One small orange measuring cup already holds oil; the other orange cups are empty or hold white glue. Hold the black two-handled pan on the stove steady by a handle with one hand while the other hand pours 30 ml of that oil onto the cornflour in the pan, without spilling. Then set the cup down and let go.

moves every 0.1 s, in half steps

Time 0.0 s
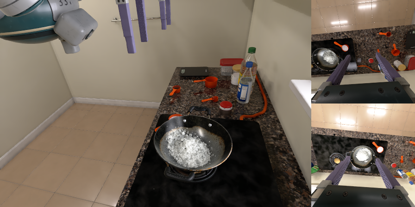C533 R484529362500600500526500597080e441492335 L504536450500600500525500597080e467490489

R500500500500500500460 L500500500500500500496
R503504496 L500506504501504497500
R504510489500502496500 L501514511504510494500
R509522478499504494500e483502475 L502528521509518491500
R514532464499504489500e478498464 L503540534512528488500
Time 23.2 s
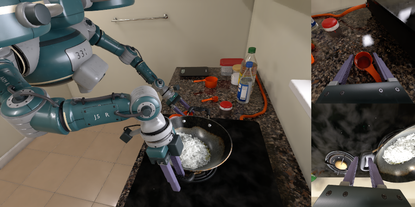C533 R502605320524597491537500593032e431545323 L528649442566564461450500414065e453572484

hold
hold
hold
R500498500 L500498500
R498492501 L496494502
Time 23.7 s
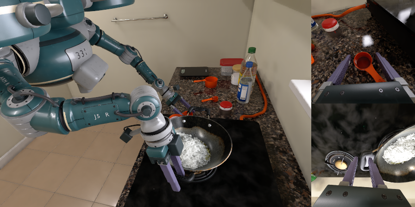C533 R502605320524597491537500593032e431545323 L528648442566564461450500414078e453572484

R496482500 L491486504
R492470502 L485474510
R488458504 L479462512
R487444504 L472450516
R485434505 L470442517
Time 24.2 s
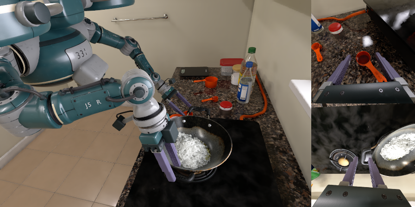C533 R499594321525596490537500593032e429542320 L523639445567564462450500414078e453563494

R486438507 L473444518
R487446504 L478450513
R490462503 L484464508
R495474503 L492476502
L496488502
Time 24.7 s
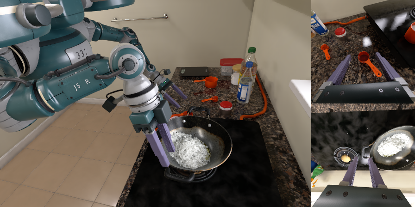C533 R496583322525596491537500593032e428537318 L518629448566564461450500414078e452554502

hold
R500500500
hold
hold
hold
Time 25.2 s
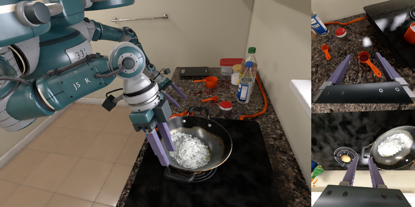C533 R496583322524597491537500593032e428537318 L518629448566564461450500414078e452553502

hold
hold
hold
hold
hold
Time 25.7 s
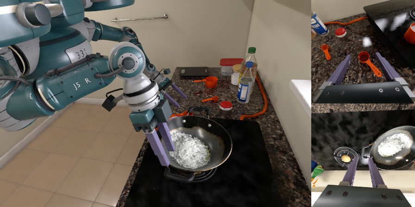C533 R496583322524597491537500593032e428537318 L518629448566564461450500414078e452553502

hold
hold
hold
hold
hold
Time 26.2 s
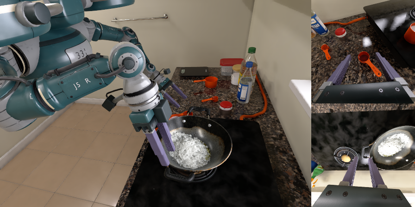C533 R496583322524597491537500593032e428537318 L518629448566564461450500414078e452553502

done
